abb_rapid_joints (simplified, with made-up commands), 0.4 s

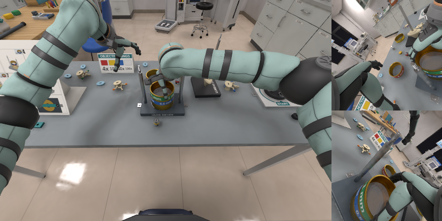R joints 106 37 -81 86 84 -77 86, 626 16 108, -1 -1 -100, 96 27 -1, 81, tips 12 -19 99, 19 96 100, 4 95 103. L joints 84 44 -31 79 93 -100 41, 678 146 195, 0 0 -100, -87 50 0, 81, tips 13 28 92, 18 -106 92, 3 -108 94. Torso joints 136. Base. Head 0 36. Camera 224 1 474, 62 0 -79, 0 -100 0
T_ROB_R: MoveAbsJ [105.8,37.2,-80.7,86.2,84.3,-77.1,86.0], v10, fine, tool0;
T_ROB_R: g_MoveTo 80.6;
T_ROB_R: Set_thumb [12.3,-18.9,98.8];
T_ROB_R: Set_index [18.6,96.0,100.3];
T_ROB_R: Set_middle [3.7,95.1,103.3];
T_ROB_L: MoveAbsJ [83.5,44.0,-30.5,79.2,92.9,-100.0,41.3], v10, fine, tool0;
T_ROB_L: g_MoveTo 80.6;
T_ROB_L: Set_thumb [12.6,28.4,91.7];
T_ROB_L: Set_index [18.1,-106.5,92.3];
T_ROB_L: Set_middle [3.2,-107.8,93.7];
Set_torso [136.2];
Set_base [0.0,0.0,0.0];
Set_head [0.0,36.0];

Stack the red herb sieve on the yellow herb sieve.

T_ROB_R: MoveAbsJ [107.9,38.1,-79.6,86.2,87.8,-79.1,85.2], v80, fine, tool0;
T_ROB_R: Set_thumb [12.5,-28.8,91.5];
T_ROB_R: Set_index [17.6,106.4,92.9];
T_ROB_R: Set_middle [3.7,108.2,93.7];
T_ROB_L: MoveAbsJ [83.5,44.0,-30.5,79.3,92.9,-100.0,41.4], v10, fine, tool0;
T_ROB_L: Set_thumb [12.5,28.5,91.7];
T_ROB_L: Set_middle [3.3,-107.9,93.6];
Set_base [-0.1,-0.2,0.0];
